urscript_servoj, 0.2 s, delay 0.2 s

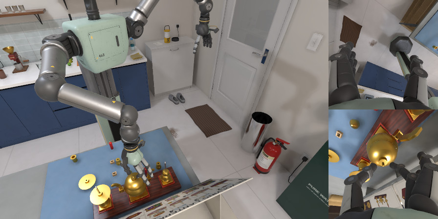R joints 86 32 -109 71 -72 -8 111, 629 -299 195, 9 -19 -98, 94 34 2, 30, tips 0 -24 145, 23 82 143, 0 23 147, -23 89 140. L joints -12 137 5 104 -66 41 -149, 456 472 517, 0 0 -100, 0 -100 0, 126, tips 0 76 145, 23 -74 147, 0 -74 147, -23 -74 147. Torso joints 916. Base. Camera 1035 -498 906, -54 56 -63, 74 68 -3
servoj([1.5040, 0.5523, -1.8993, 1.2435, -1.2572, -0.1445, 1.9368]) # right
rq_move(195) # right
set_thumb([0.000, -0.024, 0.145]) # right
set_index([0.023, 0.082, 0.143]) # right
set_middle([0.000, 0.023, 0.147]) # right
set_ring([-0.023, 0.089, 0.140]) # right
servoj([-0.2068, 2.3907, 0.0945, 1.8101, -1.1467, 0.7230, -2.6090]) # left
rq_move(0) # left
set_thumb([0.000, 0.076, 0.145]) # left
set_index([0.023, -0.074, 0.147]) # left
set_middle([0.000, -0.074, 0.147]) # left
set_ring([-0.023, -0.074, 0.147]) # left
set_torso([0.916])
set_base([0.000, 0.000, 0.0000])

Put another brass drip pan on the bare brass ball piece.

servoj([1.6047, 0.6614, -1.9590, 1.4928, -1.2855, -0.1635, 2.0389]) # right
rq_move(185) # right
set_thumb([0.000, -0.028, 0.145]) # right
set_index([0.023, 0.101, 0.131]) # right
set_middle([0.000, 0.026, 0.147]) # right
set_ring([-0.023, 0.101, 0.130]) # right
servoj([-0.2056, 2.3894, 0.0953, 1.8122, -1.1477, 0.7214, -2.6079]) # left
set_base([0.000, 0.000, -0.0001])
